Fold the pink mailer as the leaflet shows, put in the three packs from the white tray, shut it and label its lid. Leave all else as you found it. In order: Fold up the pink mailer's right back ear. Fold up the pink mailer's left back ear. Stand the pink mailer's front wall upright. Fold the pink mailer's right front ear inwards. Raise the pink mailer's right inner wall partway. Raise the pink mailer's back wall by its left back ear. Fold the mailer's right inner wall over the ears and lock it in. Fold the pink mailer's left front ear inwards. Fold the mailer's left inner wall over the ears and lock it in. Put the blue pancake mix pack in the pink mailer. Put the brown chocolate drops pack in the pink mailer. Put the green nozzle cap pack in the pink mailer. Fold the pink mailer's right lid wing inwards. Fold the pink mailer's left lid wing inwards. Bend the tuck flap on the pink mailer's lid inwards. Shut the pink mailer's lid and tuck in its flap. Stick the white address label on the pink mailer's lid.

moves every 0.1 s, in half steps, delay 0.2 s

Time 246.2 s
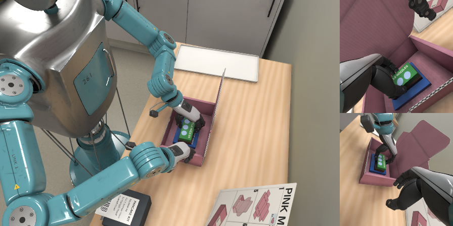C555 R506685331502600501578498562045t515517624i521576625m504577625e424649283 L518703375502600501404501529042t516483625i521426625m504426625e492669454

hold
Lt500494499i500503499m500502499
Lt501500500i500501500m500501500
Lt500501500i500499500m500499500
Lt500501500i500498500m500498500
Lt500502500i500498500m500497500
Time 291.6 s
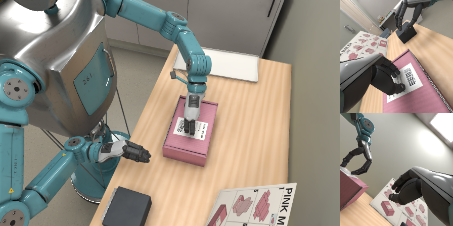C555 R480683334586549483548413491013t515533625i521561626m504561625e402654282 L516690371501600497511503599030t515475624i521431625m504431625e504653465

L468516509
L482524505
L494522502
L498516500
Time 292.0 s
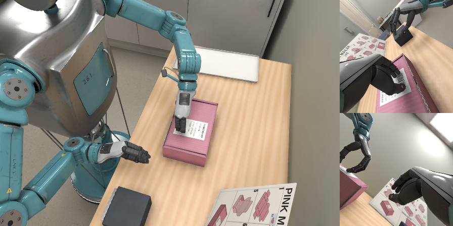C555 R480683334586548483548413491013t515533625i521561626m504561625e402654282 L510692373502600497511503599030t515476624i521431625m504431625e503656468

L500516500t500500501
hold
hold
L500488500
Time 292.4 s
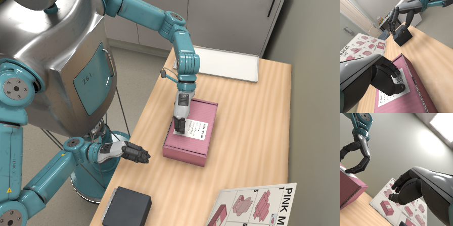C555 R480683334586548483548412491013t515533625i521561626m504561625e402654282 L510692373502600497511503599030t515476624i521431625m504431625e503655468

L502460506
L509442528498494500500
L518450559500488500500
L525466581500484500500
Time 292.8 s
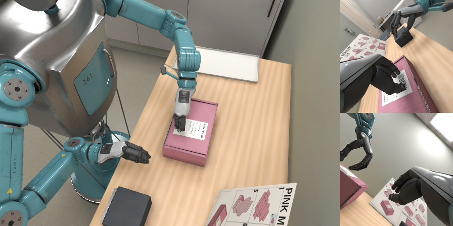C555 R480683334586549483548413491013t515533625i521561626m504561625e402654282 L510687374502600497510502599030t515475625i521431625m504431625e504654468

L529478593500482500500
L529484599500480502500
L530484601502480502500e477474593
L530484601502480500500
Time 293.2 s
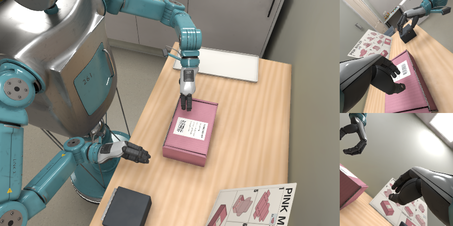C555 R480683334586548483548413491013t515533625i521561626m504561625e402654282 L516680394502600497496503600030t515475625i521431625m504431625e502650488

L530486601502480500500
L530486601502480500500
L529486593502482500500
L518492559500488500500
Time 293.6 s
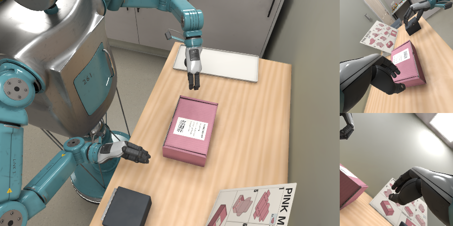C555 R480683334586548483548413491013t515533625i521561626m504561625e402654282 L523676416502600498481502598030t515475625i521431625m504431625e494643506

hold
hold
R500500500 L500500498
hold
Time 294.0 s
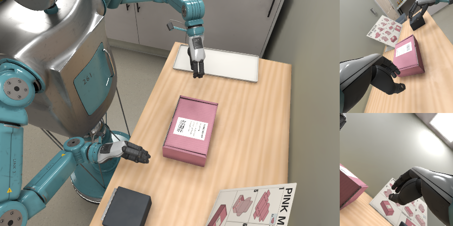C555 R480683334586548483548413491013t515533625i521561626m504561625e402654282 L525675423502600498476502597030t515475625i521431625m504431625e491641512

hold
hold
hold
hold
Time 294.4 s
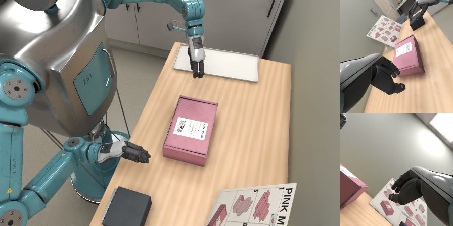C555 R480683334586548483548413491013t515533625i521561626m504561625e402654282 L525675424502600499476502597030t515475625i521431625m504431625e491641512

hold
hold
hold
hold
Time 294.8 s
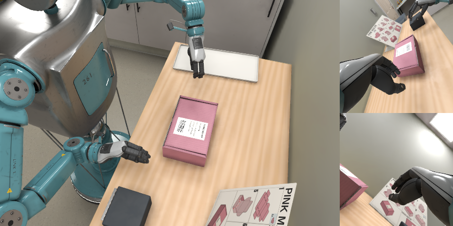C555 R480683334586548483548413491013t515533625i521561626m504561625e402654282 L525675423502600499476502597030t515475625i521431625m504431625e491641512

done
